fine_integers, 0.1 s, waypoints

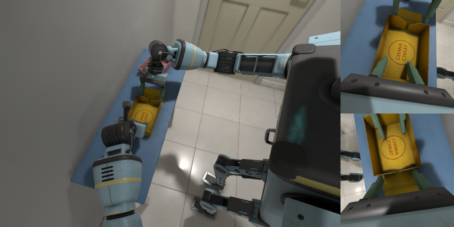R 573 -67 32, -11 46 -88, 97 23 0, 77. L 553 67 17, 16 -62 -77, -97 -24 0, 52. Base. Camera 313 307 635, 20 -48 -85, -87 -48 7
57332,-6744,3216,-16895,-21428,-4255,7737,55255,6691,1721,20631,-16179,7437,5172,0,0,0

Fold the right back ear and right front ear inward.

57041,-4610,3040,-16975,-21410,-4393,7734,55116,6675,30,20745,-16234,7249,5098,-60,-3,0
